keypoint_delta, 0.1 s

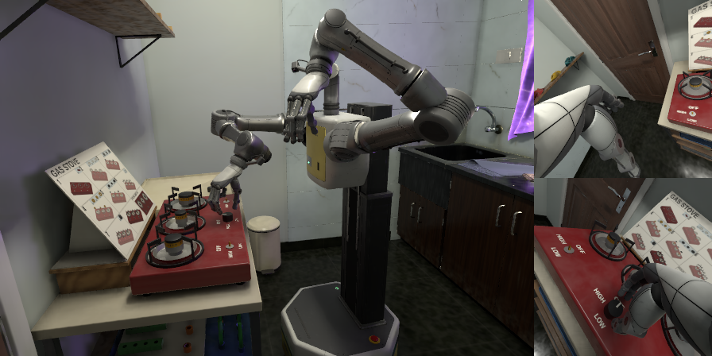R -155 412 1050, 0 100 0, -85 0 -53, 43, tips 14 22 134, 25 81 136, 7 80 135, -11 43 71. L 81 128 814, 0 100 0, 53 0 85, 104, tips 9 10 133, 25 -112 135, 6 -113 135, -11 -113 131. Base. Camera 535, -1 28 96, 100 4 0

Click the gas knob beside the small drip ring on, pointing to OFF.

R507500503505500503497500498t500500500i500500500m500500500r500500500 L500500500 B500500500
